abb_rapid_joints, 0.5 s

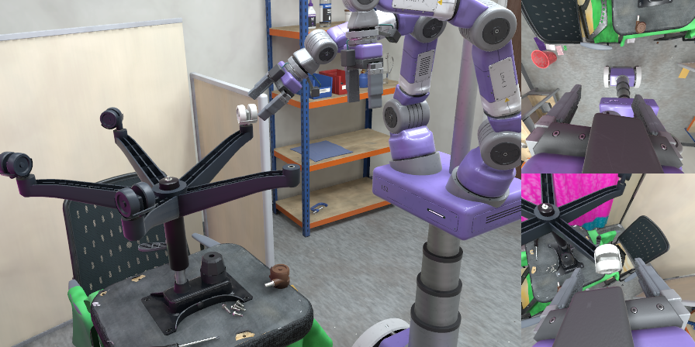R joints -80 42 -91 104 -3 29 6, 533 -213 551, 64 -39 -66, -20 -91 35, 94. L joints -42 23 -19 68 -16 101 11, 422 92 603, -1 9 -100, -21 -98 -8, 94. Torso joints 366. Camera 1117 932 860, -42 -83 -37, -88 47 -4
T_ROB_R: MoveAbsJ [-80.5,41.9,-90.9,103.6,-2.9,29.3,6.3], vmax, fine, tool0;
T_ROB_R: g_MoveTo 93.8;
T_ROB_L: MoveAbsJ [-41.9,23.0,-18.8,68.1,-15.6,100.6,10.6], vmax, fine, tool0;
T_ROB_L: g_MoveTo 94.0;
Set_torso [366.1];

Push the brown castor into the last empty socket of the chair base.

T_ROB_R: MoveAbsJ [-99.2,36.4,-111.8,112.8,-6.5,30.9,-0.5], vmax, fine, tool0;
T_ROB_L: MoveAbsJ [-44.0,29.3,-13.4,87.3,-28.6,82.6,-8.1], vmax, fine, tool0;
